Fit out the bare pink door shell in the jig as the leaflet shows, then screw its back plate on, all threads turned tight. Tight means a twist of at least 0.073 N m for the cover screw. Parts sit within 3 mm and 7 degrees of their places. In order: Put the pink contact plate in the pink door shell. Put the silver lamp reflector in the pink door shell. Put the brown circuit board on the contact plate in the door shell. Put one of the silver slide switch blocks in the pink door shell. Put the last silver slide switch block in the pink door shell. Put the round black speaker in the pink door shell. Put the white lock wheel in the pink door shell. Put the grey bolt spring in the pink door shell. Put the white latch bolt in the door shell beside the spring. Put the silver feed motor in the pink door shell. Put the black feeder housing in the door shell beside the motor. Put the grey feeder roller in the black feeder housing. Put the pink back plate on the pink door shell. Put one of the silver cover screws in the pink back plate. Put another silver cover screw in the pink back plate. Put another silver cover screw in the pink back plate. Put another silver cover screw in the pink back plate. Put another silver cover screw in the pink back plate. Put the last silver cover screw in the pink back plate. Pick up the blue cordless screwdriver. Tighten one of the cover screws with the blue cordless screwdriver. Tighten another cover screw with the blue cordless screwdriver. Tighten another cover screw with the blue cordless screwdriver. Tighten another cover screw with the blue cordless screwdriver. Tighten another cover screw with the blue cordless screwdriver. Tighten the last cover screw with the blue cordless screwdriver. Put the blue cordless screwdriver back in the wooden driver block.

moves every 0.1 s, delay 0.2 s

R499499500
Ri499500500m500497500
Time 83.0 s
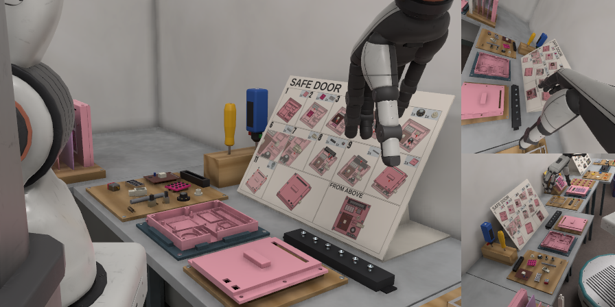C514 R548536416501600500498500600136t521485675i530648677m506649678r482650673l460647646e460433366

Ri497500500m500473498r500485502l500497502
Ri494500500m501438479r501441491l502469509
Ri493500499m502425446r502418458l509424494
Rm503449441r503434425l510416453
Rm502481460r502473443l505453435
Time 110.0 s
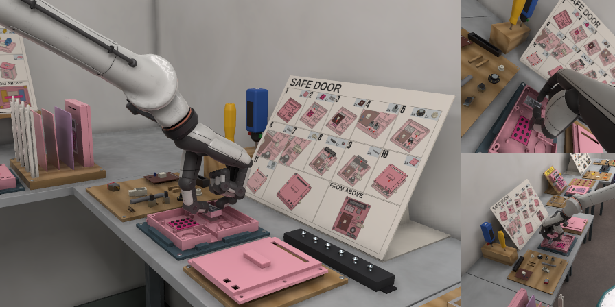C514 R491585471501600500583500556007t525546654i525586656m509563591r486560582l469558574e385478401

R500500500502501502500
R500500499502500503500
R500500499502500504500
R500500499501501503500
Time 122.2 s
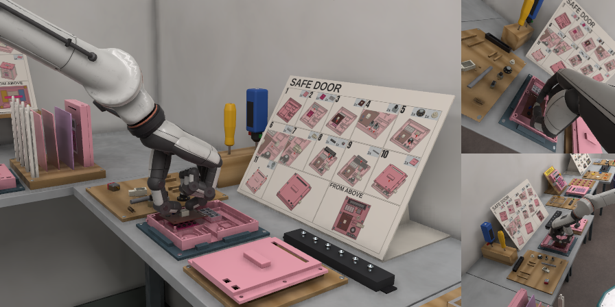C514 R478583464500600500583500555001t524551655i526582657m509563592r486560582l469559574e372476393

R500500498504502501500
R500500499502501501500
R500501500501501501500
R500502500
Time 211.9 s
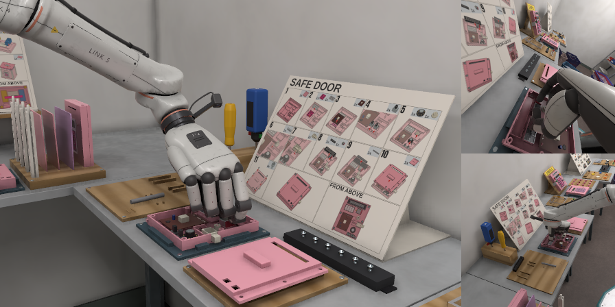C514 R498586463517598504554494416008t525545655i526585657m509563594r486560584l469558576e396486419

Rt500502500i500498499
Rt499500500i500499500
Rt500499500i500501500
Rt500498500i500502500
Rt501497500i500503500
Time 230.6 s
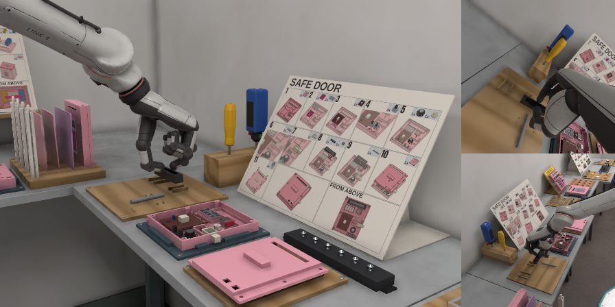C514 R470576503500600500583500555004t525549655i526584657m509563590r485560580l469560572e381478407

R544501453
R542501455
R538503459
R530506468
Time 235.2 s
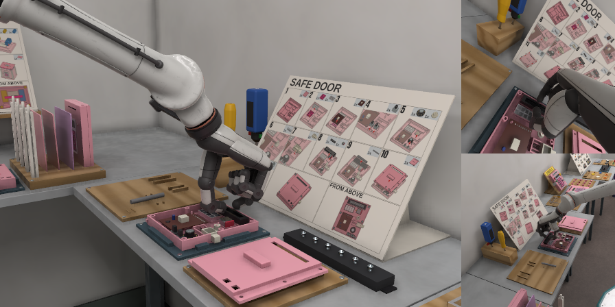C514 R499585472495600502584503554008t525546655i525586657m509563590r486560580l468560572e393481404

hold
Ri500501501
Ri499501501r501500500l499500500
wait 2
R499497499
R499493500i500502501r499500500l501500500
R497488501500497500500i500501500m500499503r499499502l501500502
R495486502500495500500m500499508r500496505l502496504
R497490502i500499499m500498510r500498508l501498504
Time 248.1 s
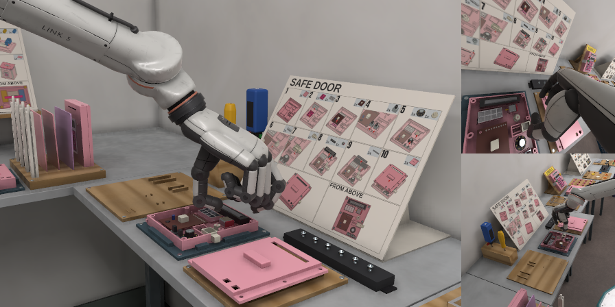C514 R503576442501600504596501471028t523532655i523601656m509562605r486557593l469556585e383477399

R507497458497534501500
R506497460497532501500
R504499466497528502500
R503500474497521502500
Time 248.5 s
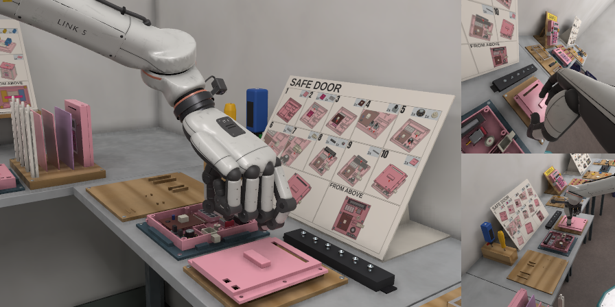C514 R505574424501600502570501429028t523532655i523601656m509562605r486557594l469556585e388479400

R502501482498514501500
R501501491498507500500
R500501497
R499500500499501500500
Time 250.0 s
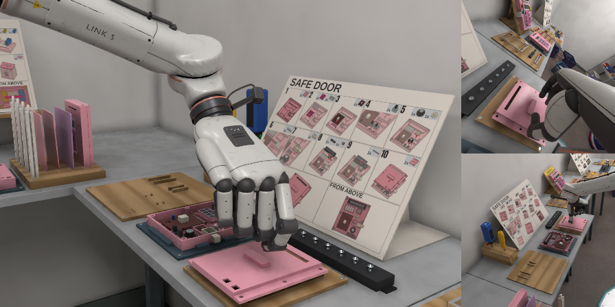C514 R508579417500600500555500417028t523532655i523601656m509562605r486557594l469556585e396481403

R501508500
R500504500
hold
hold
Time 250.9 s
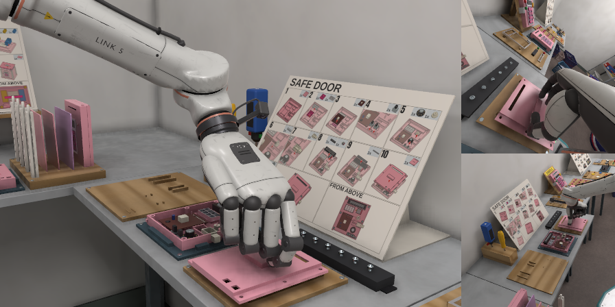C514 R509582417500600500555500417023t524535655i524598657m509562605r486557594l469556585e398482404

Rt500506498i501494498m500500497r500500497l501500497
Rt501510496i502490496m500499495r500500496l501501496
R499498500t501512496i502489496r500500496
R499496500i502488496m500500495r500500496l501501496
R499493501m501500496r500500496
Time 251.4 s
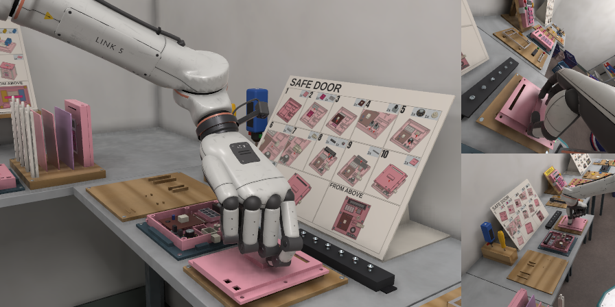C514 R509582417500600500555500417023t524536655i524598657m509561601r486557590l470557581e398482404

R499489501m501500496r500501496l500501497
R497486504m500500496r500501496l500501497
R493485511m500500496r500501496l500501497
R487487521m500500496r499501496l500501497
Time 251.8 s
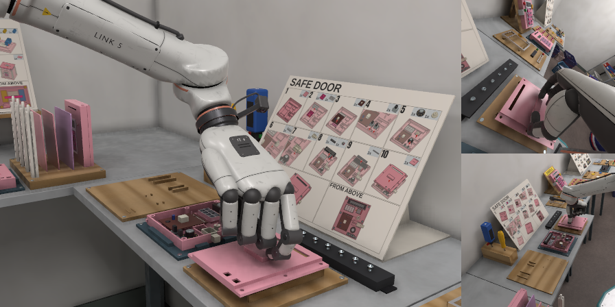C514 R509578419500600500555500417023t524535655i524598657m509562595r486558584l470558576e397482403

R482491531m500501496l500501497
R476494542r499502498
R471497549m500502498r500502498
R469498552
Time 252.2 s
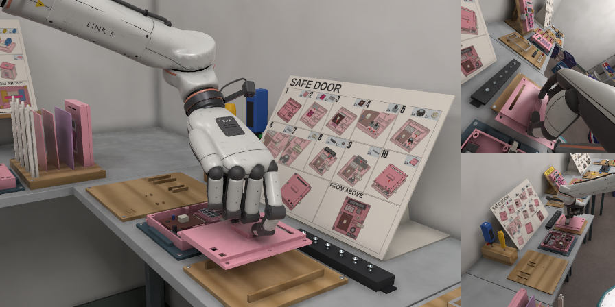C514 R500574434501600500555500417023t524535655i524598657m509563590r486560580l469559573e393481406

R471500549
R475502542
R480503532
R487503521501499501500
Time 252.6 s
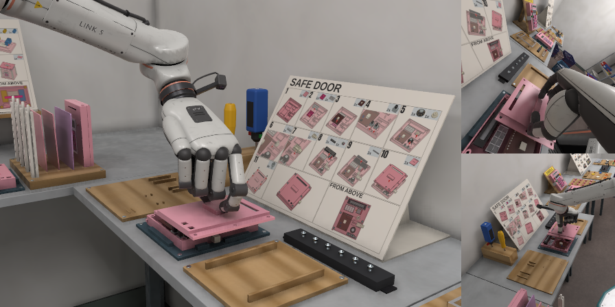C514 R488574455501600499555499417024t524535655i524598657m509564589r486560580l469559573e392482413

R493503511
R497502504
hold
hold
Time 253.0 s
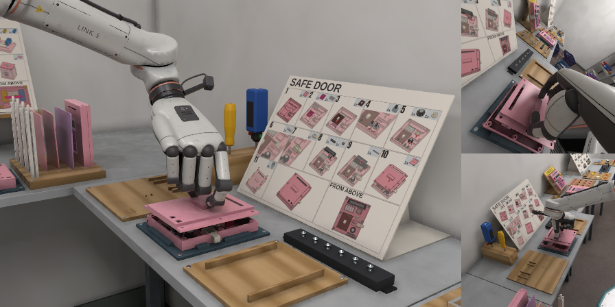C514 R486576459500600500556500417024t524535655i524598657m509564589r486560580l469559573e392483415

hold
hold
hold
hold
hold
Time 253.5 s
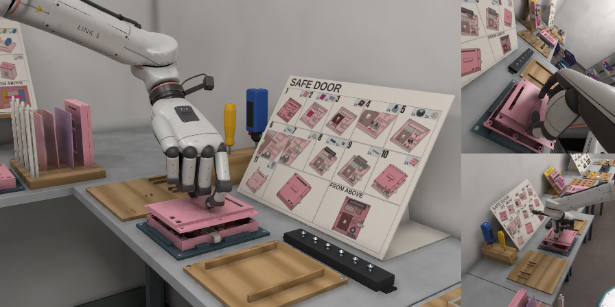C514 R486576459500600500556500417024t524535655i524598657m509564589r486560580l469559573e392483415

R500499501
R500500503
R500501504
R499502505
R499501504
R500501504500500499500
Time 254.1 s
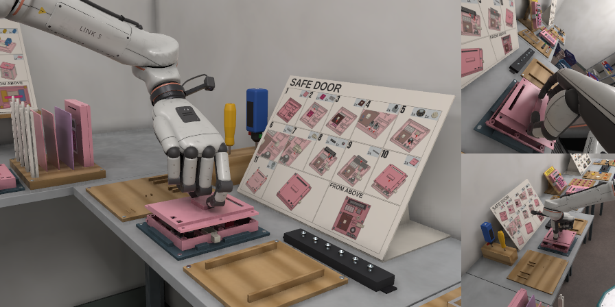C514 R486577461500600500556500417024t524535655i524598657m509564589r486560580l469559573e393483416

R500501504
R499502504
R499501503
R500501502
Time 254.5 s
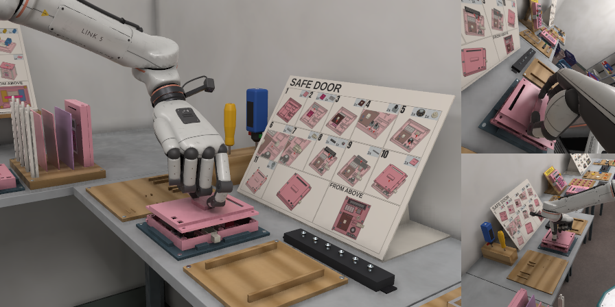C514 R486578463501600500556500417024t524535655i524598657m509564589r486560580l469559573e393484417

R500501501501500499500
R499501500
R499501500
R499502500
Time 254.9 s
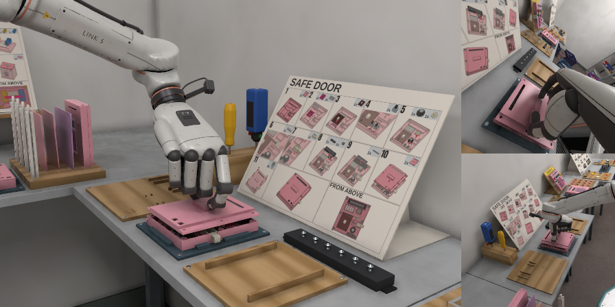C514 R486578464502600501556500417024t524535655i524598657m509564589r486560580l469559573e393484418

R499502499
R499502499
R500502499
R500502500
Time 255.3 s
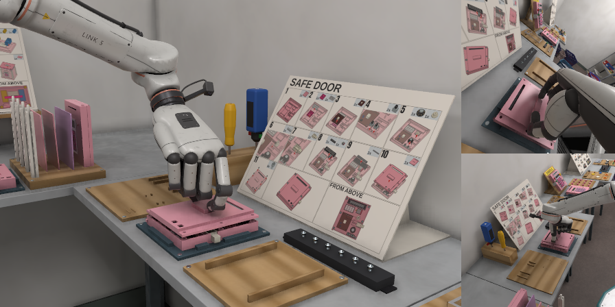C514 R486580464502600501556500417024t524535655i524598657m509564589r486560580l469559573e393484418

R499502500
R499502500
R499502499
hold
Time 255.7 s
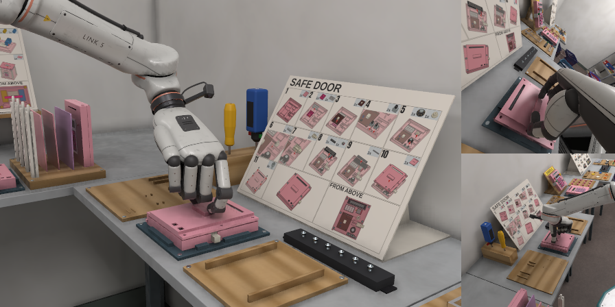C514 R486581464502600501556500417024t524535655i524598657m509564589r486560580l469559573e394484418

R499499500
hold
hold
R500499499
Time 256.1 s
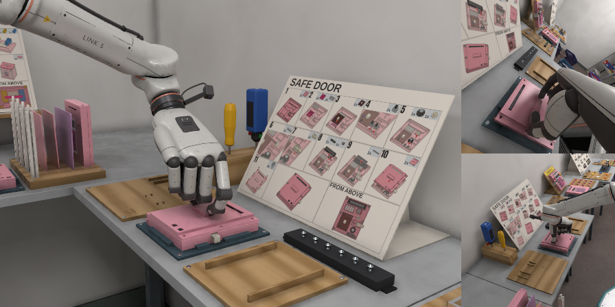C514 R486581464502600501556500417024t524535655i524598657m509564589r486560580l469559573e394484418

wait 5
Rt501506498i501494498
Rt500499500i500499500
Ri500501500
Rt500498500i500502500
Rt500498500i500503500m500500501r500500501l500500501
Rt499499500i499502500m500499507r500497504l500500504
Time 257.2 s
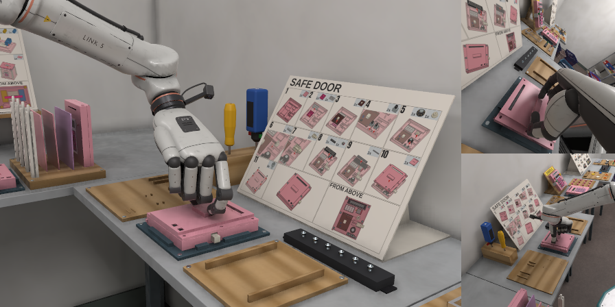C514 R486581464502600501556500417025t524534655i524598657m509564589r486560580l469559573e394484418

Rm500497510r500497509l500499505
Rm500498511r500499506l501497508
Rm500500508r500500503
Rr500500503l500500503
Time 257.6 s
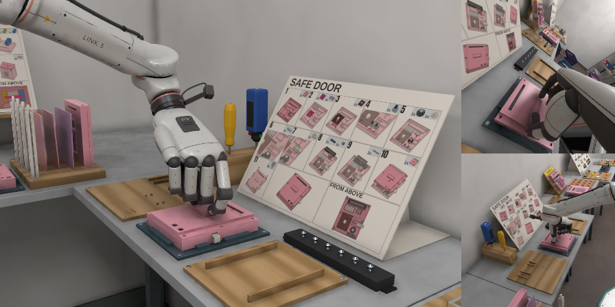C514 R486581464502600501556500417026t523533655i523600657m509561600r486557587l469557579e394484418

Rm500500503l500500502
Rr500500503
Rr500500503
R499498499r500500503l501499501
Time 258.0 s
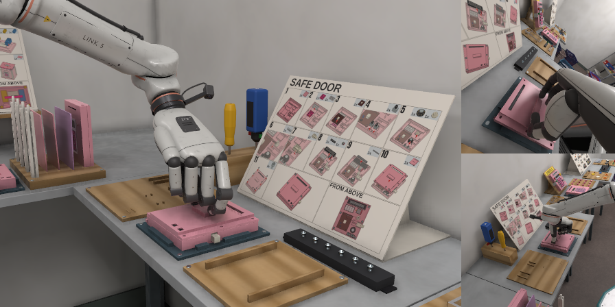C514 R486581464502600501556500417026t523533655i523600657m509561605r486557592l469556583e394484418

R499494499
R504490496499498500500l501499501
R512487491499495501500
R513490491499495501500
R507495495500497501500
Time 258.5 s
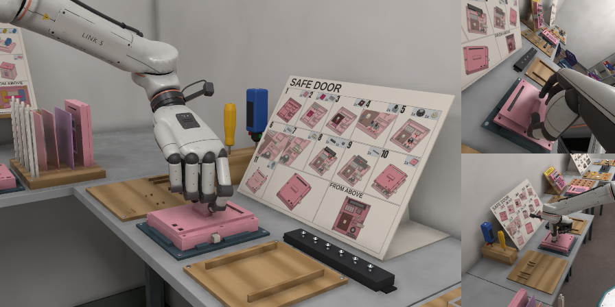C514 R488578462501600500559499419026t523533655i523600657m509561605r486557593l470555584e394484417

R500499499500499500500
hold
hold
R519498486499491501500t501507500i501494500
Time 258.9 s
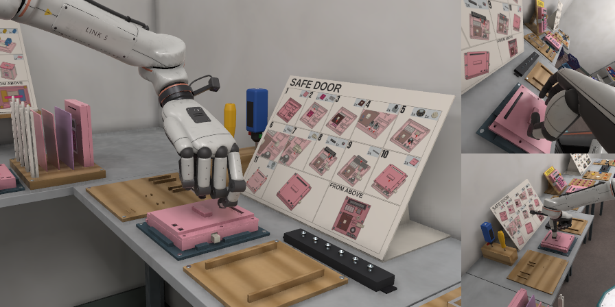C514 R490576461500600500561500421026t523533655i523600657m509561605r486557593l470555585e394484416

R539497472498482503500t501513500i501488500
R549497464497479504500t501512500i502488500
R551498463496477503500i501489500
R552499463496476502500t500504499i500494499
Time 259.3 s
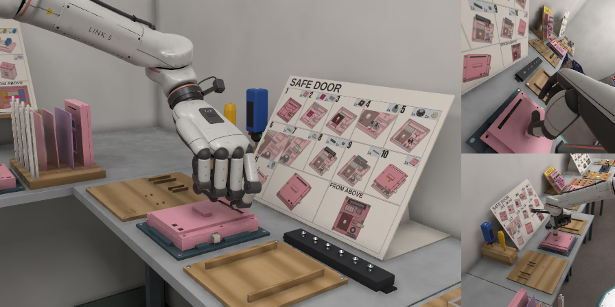C514 R501576453497600497574500432012t524543655i524591657m509561605r486557593l470555585e397484413

R552499462496476501500t500504499i500496499
R550499463496477500500t500496499i501497499
R550499463496477499500t501502497i502491496m500501497r500500497l500501497
R551499463496477498500t500503500i500500501m499501500r500500501l500501500
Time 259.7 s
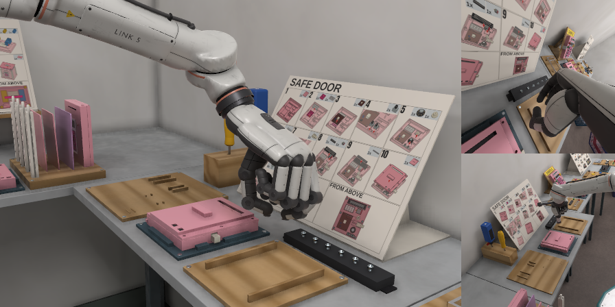C514 R526576434493599487594502467003t524548654i526583656m509561605r486557593l470555585e406487408

R547500465496479498500t500506499i500498499m499500499r500500499l500500499
R540502470497482498500t500500502i499504502m500500502r500500502l500500502
R530505477498486498500t500500501
R517506487499492497500m500500501
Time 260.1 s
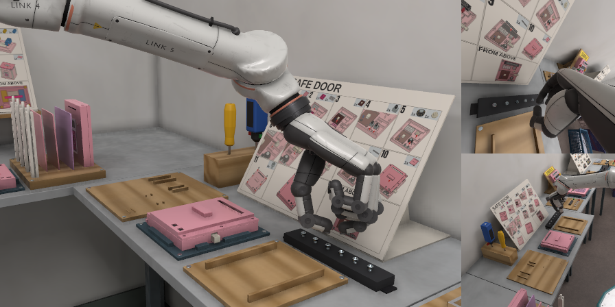C514 R547577419497598479600502498000t525552653i526580655m509562604r486557593l469556584e417492403

R507505494499497497500
R501502498500499498500
hold
R500499499
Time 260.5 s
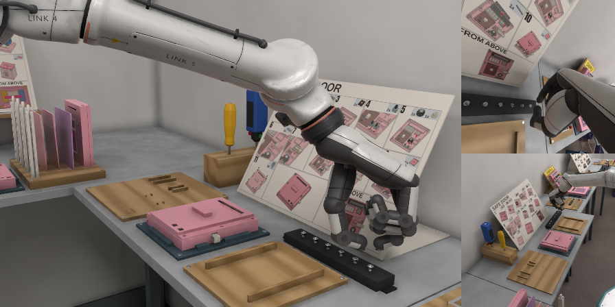C514 R551579416501597477600501506000t525551654i526582657m509562605r486557594l469556585e419494402

hold
hold
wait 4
R499501501
R500504501
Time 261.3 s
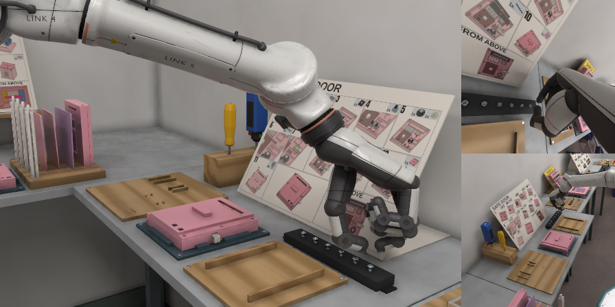C514 R552579415501597478600500506000t525551654i526582657m509562605r486557594l469556585e419494401

R500508501
R500510501
R500510501
R500509500
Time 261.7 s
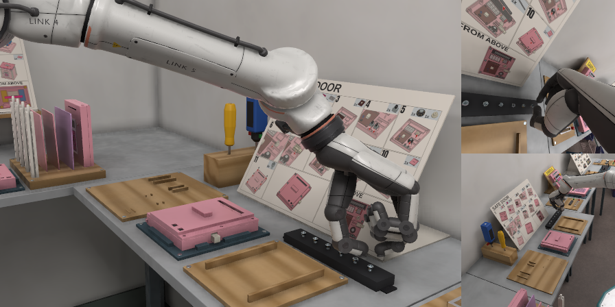C514 R552583416501597478600500506000t525551654i526582657m509562605r486557594l469556585e420494402

R499506500
R499503499
hold
hold
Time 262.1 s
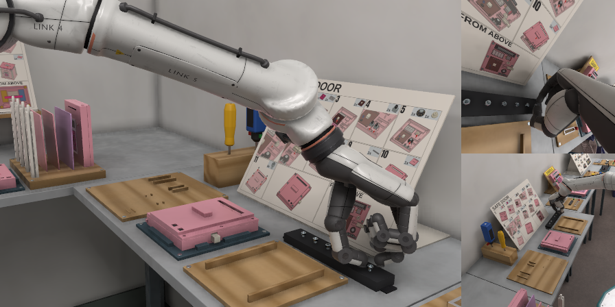C514 R552586416501597478600500506000t525551654i526582657m509562605r486557594l469556585e421495402

hold
Rt499505500i500495500
hold
Rt500505500i500495500
Rt501503500i501495500
Rt500499500i500499499
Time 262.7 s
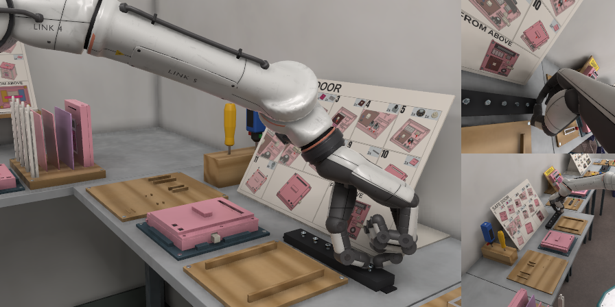C514 R552586416501597478600500506000t524555654i526579657m509562605r486557594l469556585e421495402

R499498500t500500499i500499498m500500498r500500498l501500498
R499495500t500502499i500498499m500500497r500500496l501500497
R500491501m500500496l501500497
R499487501r499501497l500500498
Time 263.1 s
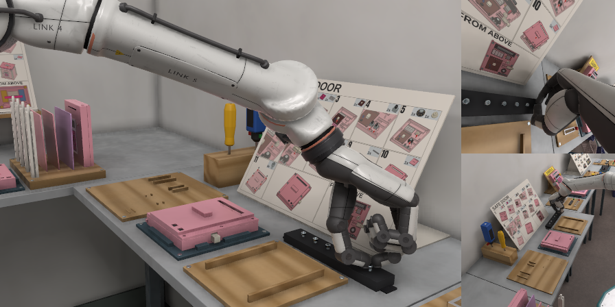C514 R552586416501597478600500506000t524555655i526577656m509562604r486557593l470556584e421495402

R498484500m500500498
R493483501500499500500l500500499
R485485504500497500500r500500499
R473488509500494500500
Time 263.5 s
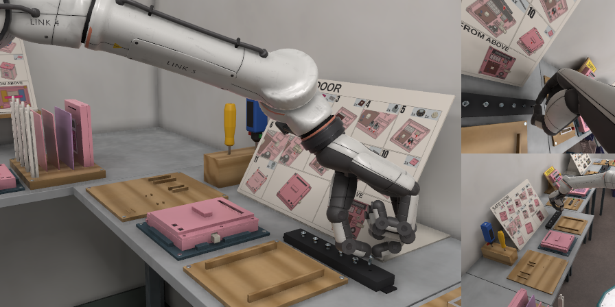C514 R551579416502597478600500507000t524555655i526577657m509562600r486558589l469556581e419493402

R459491513500492500500
R448495516500490500500
R443499517500489501500
R441500518500488502500
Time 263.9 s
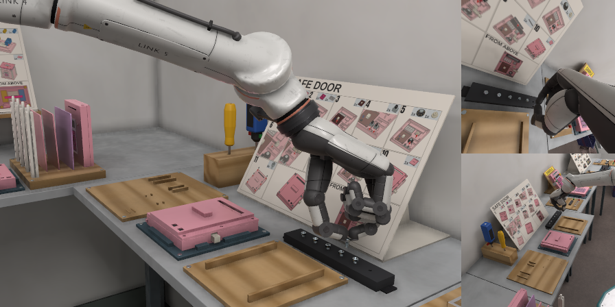C514 R535575422506597478598499519000t524555655i526577657m509562600r486558589l469556580e403484400

R440501519500488502500
R439500518500488501500
R438501518500488502500
R440501518501488502500
